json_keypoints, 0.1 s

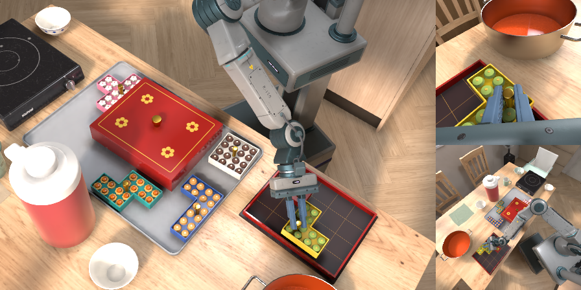R 410 584 86, 28 77 -57, 94 -35 -1, 15. Camera 917 879 1153, -35 -46 -82, -85 52 7
{"arm": {"points": [376.3, 490.8, 154.0, 394.0, 589.6, 86.0, 426.7, 577.4, 85.7]}}

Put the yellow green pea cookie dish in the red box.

{"arm": {"points": [376.4, 490.9, 139.6, 400.9, 587.2, 71.7, 419.8, 580.2, 71.5]}}
